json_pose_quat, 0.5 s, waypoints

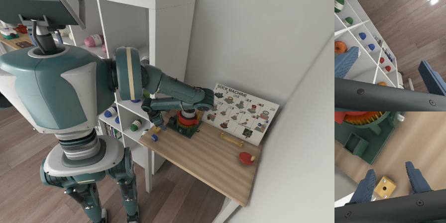R 208 -381 80, 10 -46 -88, -100 -3 -9, 55. L 510 204 456, 0 0 -100, 0 100 0, 110. Base. Camera -481 -224 801, 73 -19 -65, -20 -98 6
{"right": {"position": [0.208, -0.381, 0.080], "rotation": [0.132, 0.688, -0.685, 0.201], "gripper": 0.055}, "left": {"position": [0.510, 0.204, 0.456], "rotation": [0.000, 0.000, -1.000, 0.000], "gripper": 0.110}, "base": [0.000, 0.000, 0.000]}

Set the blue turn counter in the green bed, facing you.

{"right": {"position": [0.149, -0.297, 0.072], "rotation": [0.111, 0.857, -0.466, 0.192]}}
